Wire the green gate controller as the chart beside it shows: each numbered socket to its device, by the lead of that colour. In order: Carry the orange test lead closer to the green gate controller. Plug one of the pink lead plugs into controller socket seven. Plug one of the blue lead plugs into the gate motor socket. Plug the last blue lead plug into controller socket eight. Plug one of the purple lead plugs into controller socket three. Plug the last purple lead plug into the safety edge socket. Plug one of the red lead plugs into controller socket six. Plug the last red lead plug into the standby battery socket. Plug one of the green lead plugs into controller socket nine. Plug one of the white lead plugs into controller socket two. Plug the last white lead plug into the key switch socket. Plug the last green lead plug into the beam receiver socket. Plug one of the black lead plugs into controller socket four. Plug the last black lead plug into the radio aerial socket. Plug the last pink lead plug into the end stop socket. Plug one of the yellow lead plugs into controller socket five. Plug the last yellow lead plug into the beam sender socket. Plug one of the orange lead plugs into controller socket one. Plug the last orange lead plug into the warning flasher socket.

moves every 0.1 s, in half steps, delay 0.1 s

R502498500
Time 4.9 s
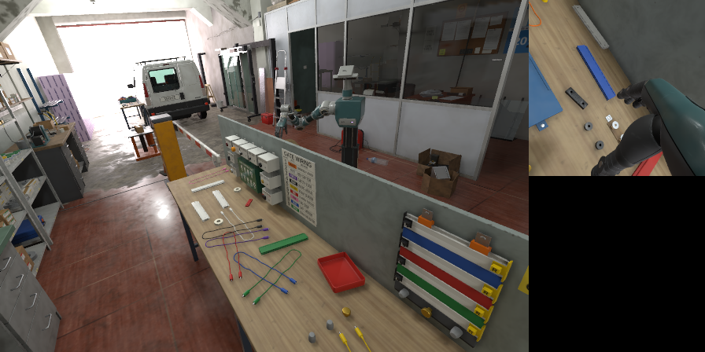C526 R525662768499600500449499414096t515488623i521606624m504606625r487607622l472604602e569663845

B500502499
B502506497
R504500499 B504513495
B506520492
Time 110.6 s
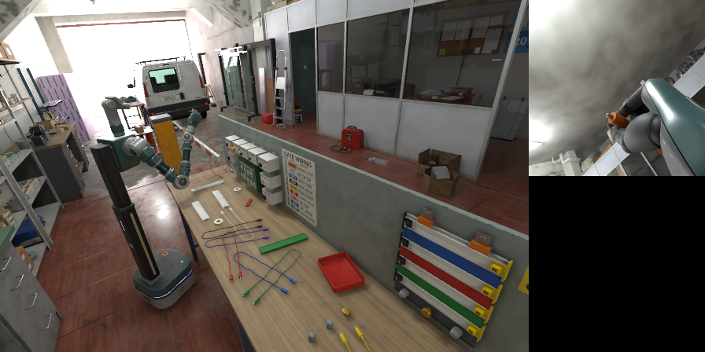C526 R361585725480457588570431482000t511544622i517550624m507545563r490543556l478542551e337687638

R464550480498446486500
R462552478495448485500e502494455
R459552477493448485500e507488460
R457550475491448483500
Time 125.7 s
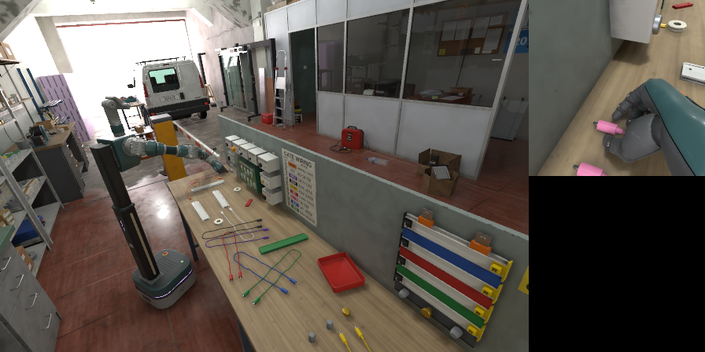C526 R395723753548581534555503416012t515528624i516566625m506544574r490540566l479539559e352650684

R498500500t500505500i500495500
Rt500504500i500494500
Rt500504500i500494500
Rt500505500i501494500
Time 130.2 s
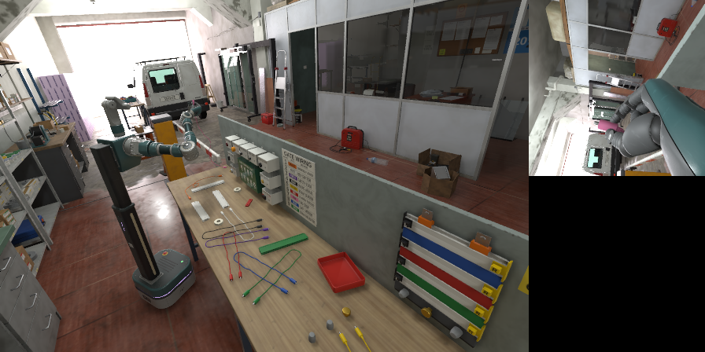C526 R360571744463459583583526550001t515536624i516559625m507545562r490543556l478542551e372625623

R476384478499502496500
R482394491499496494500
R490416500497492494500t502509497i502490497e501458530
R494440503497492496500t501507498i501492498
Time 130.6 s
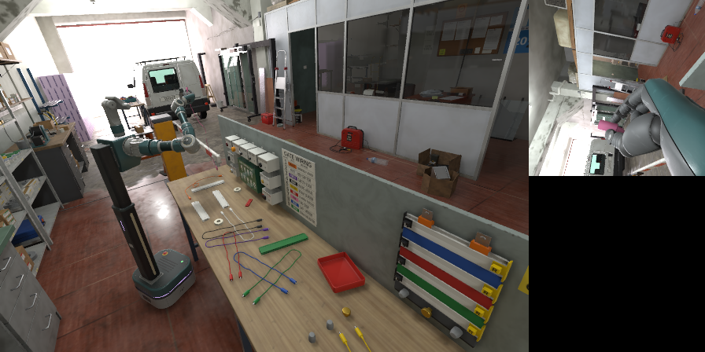C526 R355548739464459584584524548002t515536624i516560626m507545562r490543556l478542551e374617632

R496468501t501509497i501490497
R496490499500498498500t501508498i501491497
R496498499t501507498i501492497
hold
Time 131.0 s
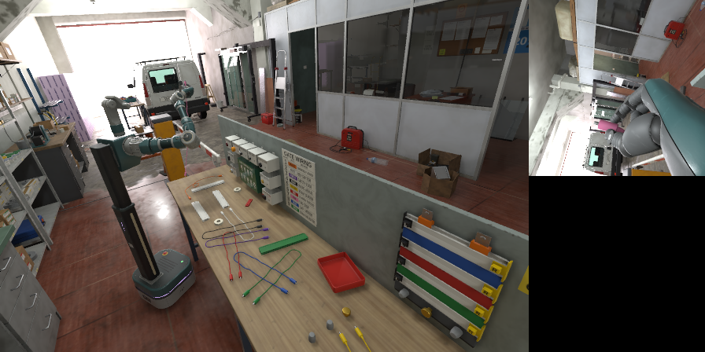C526 R355540739460461583583524551001t515536624i516560626m507545562r490543556l478542551e374612635

hold
hold
R494498501
R494500501
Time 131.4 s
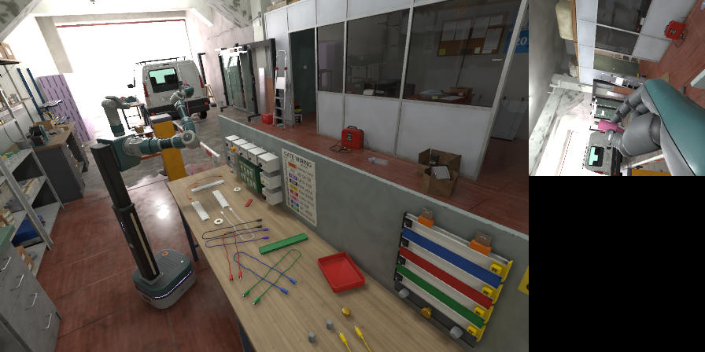C526 R355540739460461583583523551002t515535624i516560625m507545562r490543556l478542551e374612635

R494500501
hold
hold
hold
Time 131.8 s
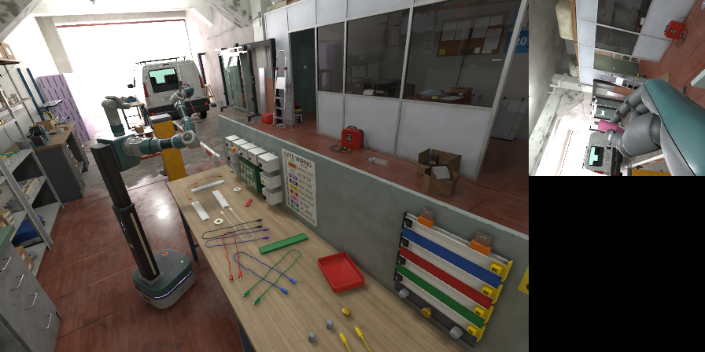C526 R355540740460461583583523551002t515535624i516560625m507545562r490543556l478542551e374612635

hold
hold
hold
hold
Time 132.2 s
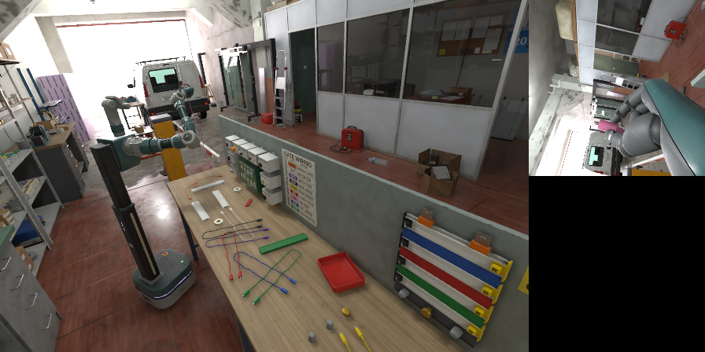C526 R355540740460461583583523551002t515535624i516560625m507545562r490543556l478542551e374612635

hold
hold
hold
hold
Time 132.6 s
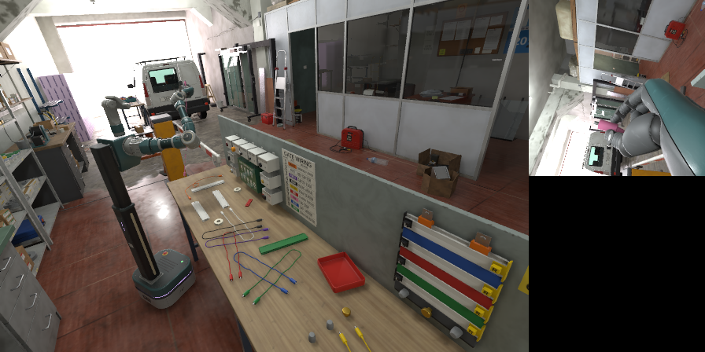C526 R355540740460461583583523551002t515535624i516560625m507545562r490543556l478542551e374612635

hold
hold
hold
hold
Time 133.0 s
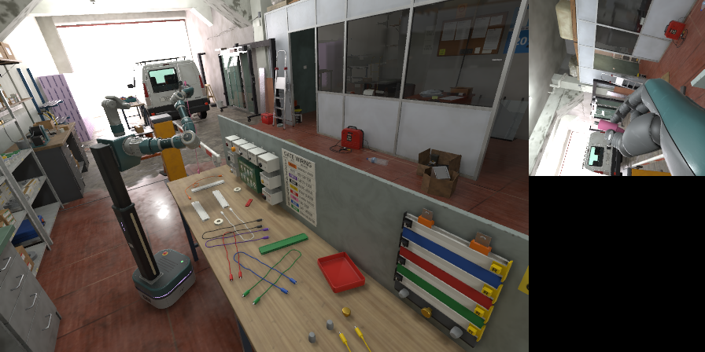C526 R355540740460461583583523551002t515535624i516560625m507545562r490543556l478542551e374612635

hold
hold
hold
hold
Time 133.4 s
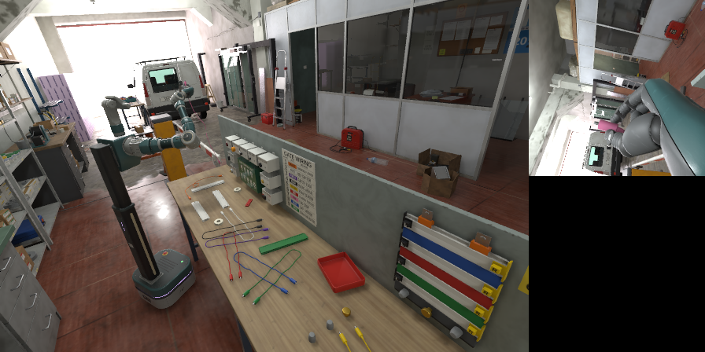C526 R355540740460461583583523551002t515535624i516560625m507545562r490543556l478542551e374612635

hold
hold
hold
hold
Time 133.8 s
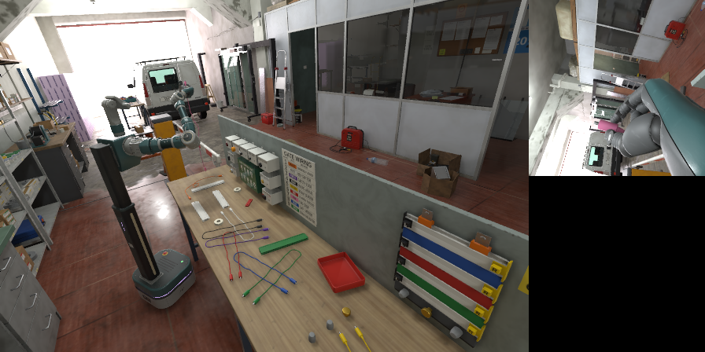C526 R355540740460461583583523551002t515535624i516560625m507545562r490543556l478542551e374612635

hold
hold
hold
hold
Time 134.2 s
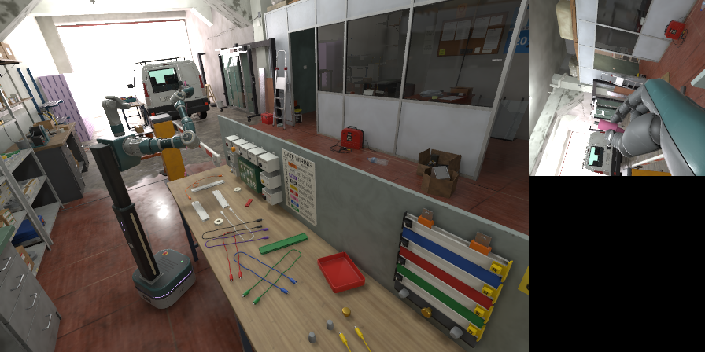C526 R355540740460461583583523551002t515535624i516560625m507545562r490543556l478542551e374612635

hold
hold
hold
hold
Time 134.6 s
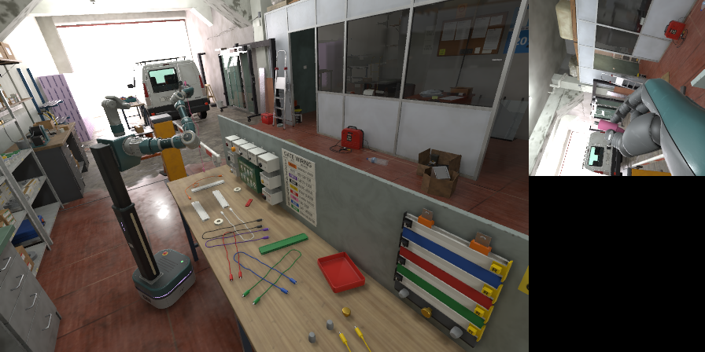C526 R355540740460461583583523551002t515535624i516560625m507545562r490543556l478542551e374612635

hold
hold
hold
hold
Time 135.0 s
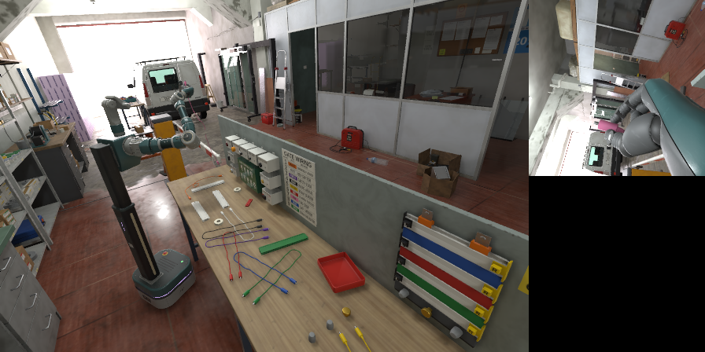C526 R355540740460461583583523551002t515535624i516560625m507545562r490543556l478542551e374612635

hold
hold
hold
hold
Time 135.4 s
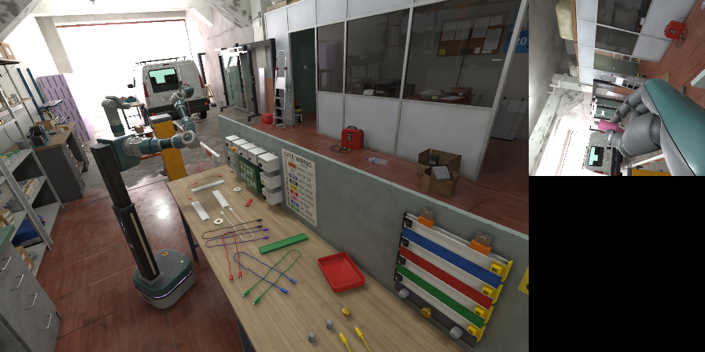C526 R355540740460461583583523551002t515535624i516560625m507545562r490543556l478542551e374612635

hold
hold
hold
hold
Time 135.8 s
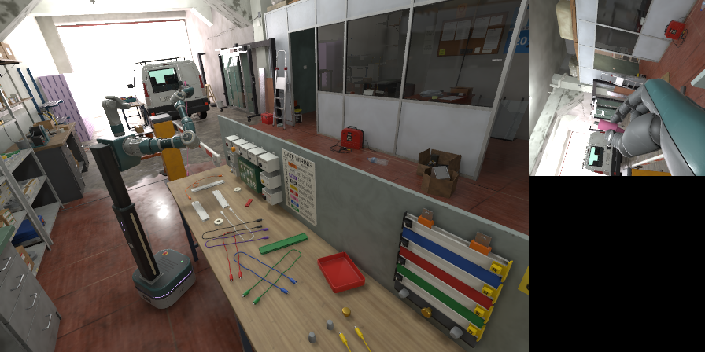C526 R355540740460461583583523551002t515535624i516560625m507545562r490543556l478542551e374612635

hold
hold
hold
hold
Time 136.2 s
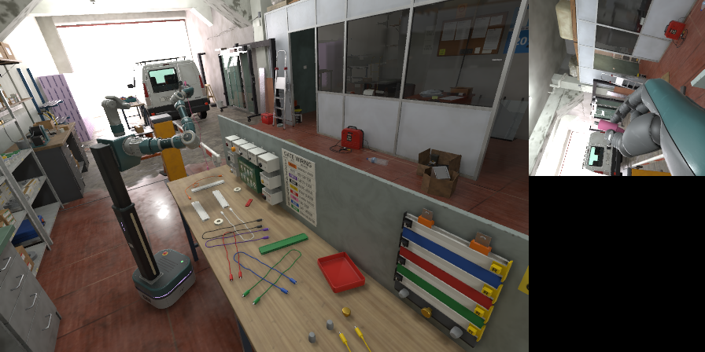C526 R355540740460461583583523551002t515535624i516560625m507545562r490543556l478542551e374612635

hold
hold
hold
hold
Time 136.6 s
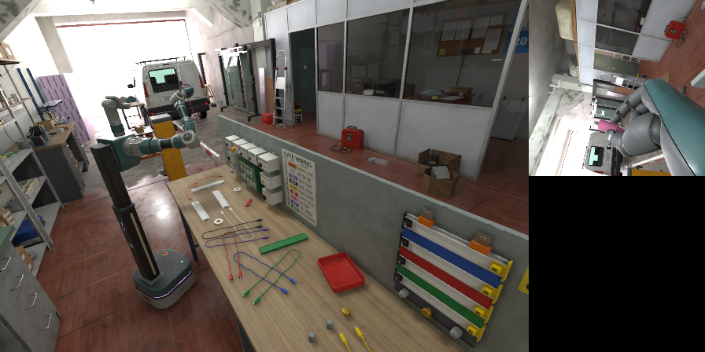C526 R355540740460461583583523551002t515535624i516560625m507545562r490543556l478542551e374612635

hold
hold
hold
hold
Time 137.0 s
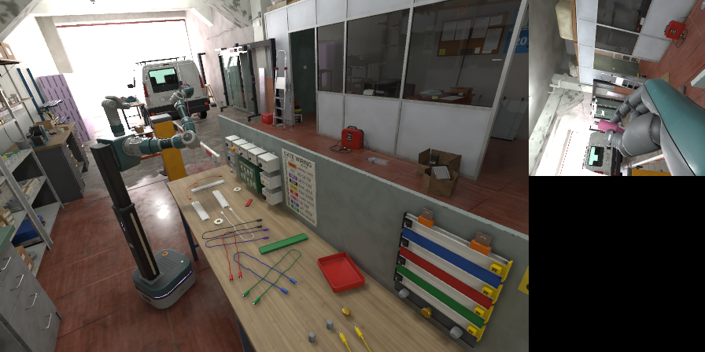C526 R355540740460461583583523551002t515535624i516560625m507545562r490543556l478542551e374612635

hold
hold
hold
hold
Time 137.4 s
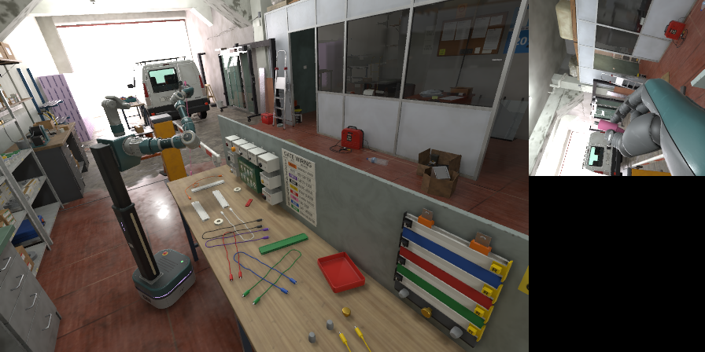C526 R355540740460461583583523551002t515535624i516560625m507545562r490543556l478542551e374612635

hold
hold
hold
hold
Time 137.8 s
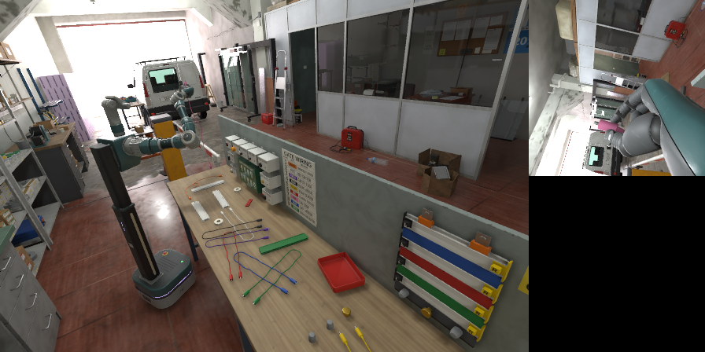C526 R355540740460461583583523551002t515535624i516560625m507545562r490543556l478542551e374612635

hold
hold
hold
hold
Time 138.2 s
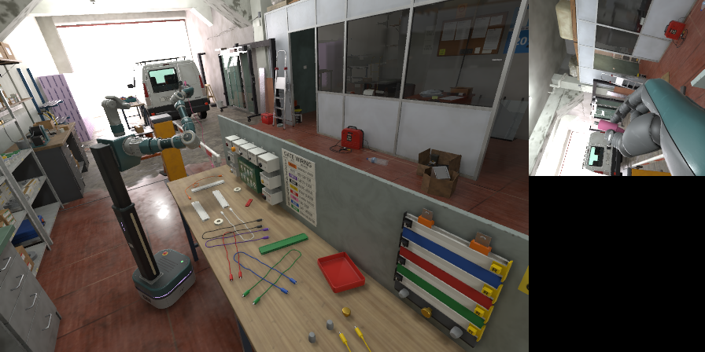C526 R355540740460461583583523551002t515535624i516560625m507545562r490543556l478542551e374612635

hold
hold
hold
hold
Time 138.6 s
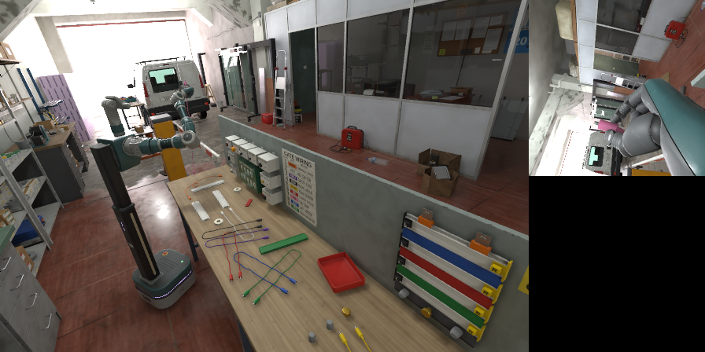C526 R355540740460461583583523551002t515535624i516560625m507545562r490543556l478542551e374612635

hold
hold
hold
hold
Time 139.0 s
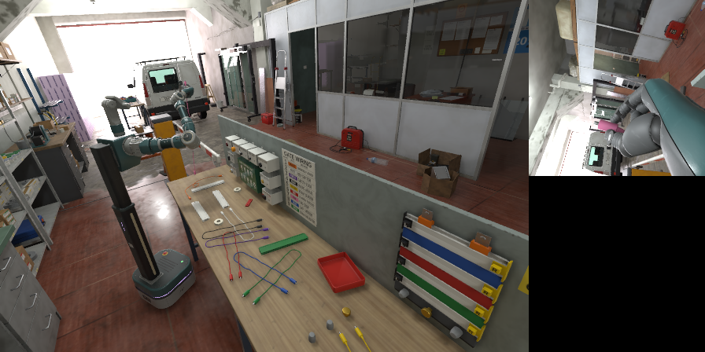C526 R355540740460461583583523551002t515535624i516560625m507545562r490543556l478542551e374612635

hold
hold
hold
hold
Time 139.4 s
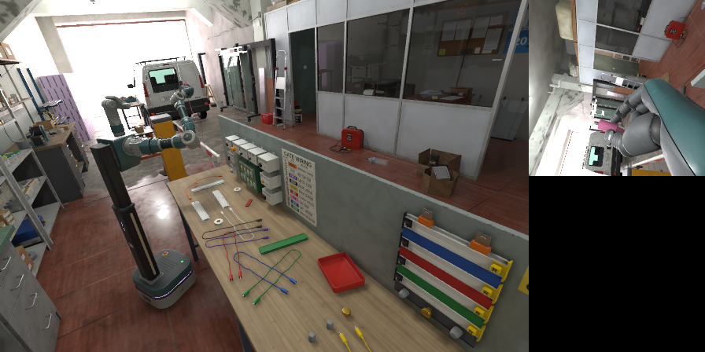C526 R355540740460461583583523551002t515535624i516560625m507545562r490543556l478542551e374612635

hold
hold
R499486484510494500500
R506472466520486498500t501509497
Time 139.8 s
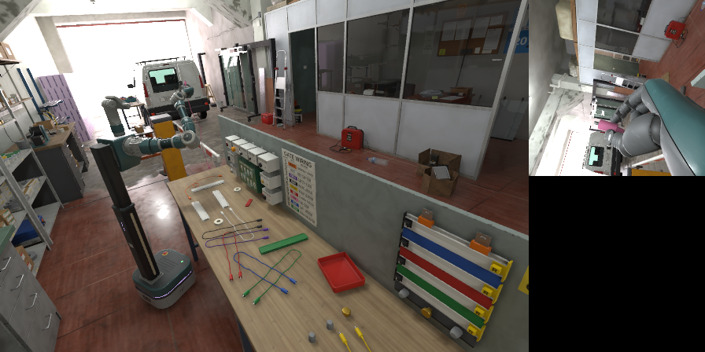C526 R355540740460461583583523551002t515535624i516560625m507545562r490543556l478542551e374612635

R514458443532480496500
R517446424542478497500
R518442405544484498500t501509497i501491497
R516446398542494499500
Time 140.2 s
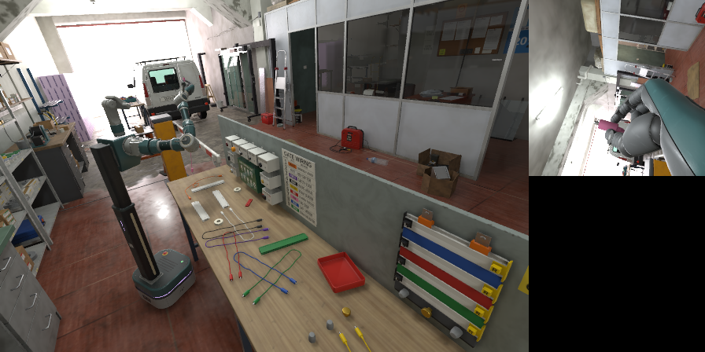C526 R358531728449446567576510565001t515536624i516560625m507545562r490543556l478542551e373616626

R509458401536504500500t502511496i502488496
R503472412527510501500t501513496i502487496
R502480422521514504500t502515495i503485495
R503484428517516505500t502516494i503483494
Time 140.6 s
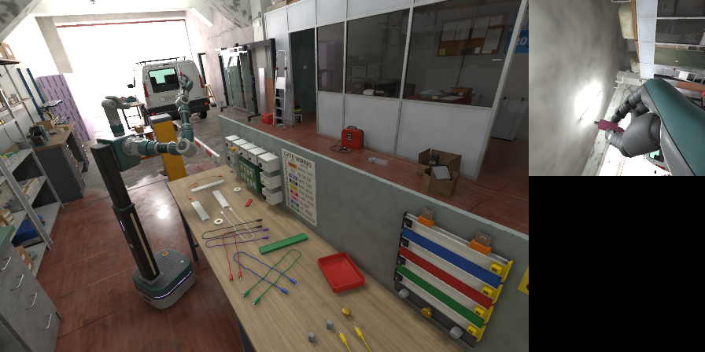C526 R361522707450431552576493564001t515536624i516560625m507545562r490543556l478542551e371619615

R504490432513518506500t502518493i503481492e484520458
R504492432509518506500e483516460
R501494429507518507500t502515495i503484494e488532480
R503498424506520509500t501513495i502486495e493550497
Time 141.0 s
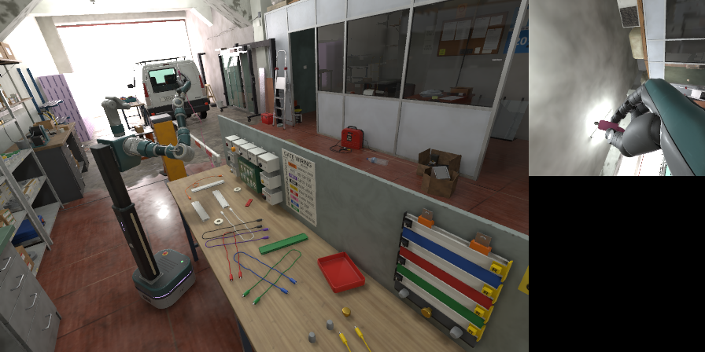C526 R363520693459424551584490554001t515537624i516559625m507545562r490543556l478542551e368624607

R507506413502524512500t502515494i503485494e493558507
R510510399498526513500t502517493i503483493e492558510
R512520384490524514500t502518493i503482493e492562514
R515530378485518517500e490550512
